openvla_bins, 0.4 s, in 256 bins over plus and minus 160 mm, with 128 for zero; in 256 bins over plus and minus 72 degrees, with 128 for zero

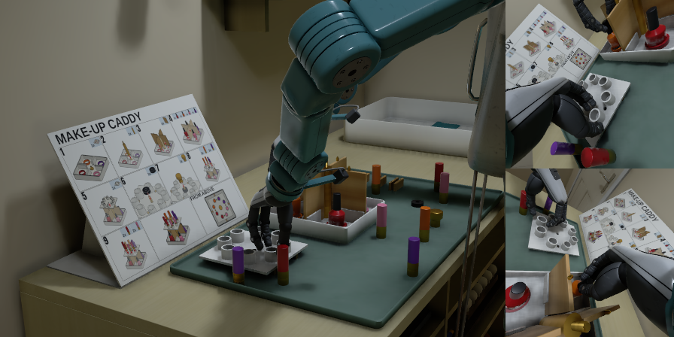R 83 29 1509, 3 96 27, -96 11 -27, 8, tips 15 34 125, 24 56 126, 6 59 125. L 35 140 1316, 2 96 29, 57 22 -79, 35, tips 15 -22 124, 24 -71 125, 6 -72 126. Base. Camera 562, -2 -96 -28

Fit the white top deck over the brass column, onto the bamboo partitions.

128 134 130 128 128 128 0 128 128 128 128 128 128 128 128 128 128 134 130 128 128 128 64 128 125 128 128 133 128 128 133 128 128 128 128
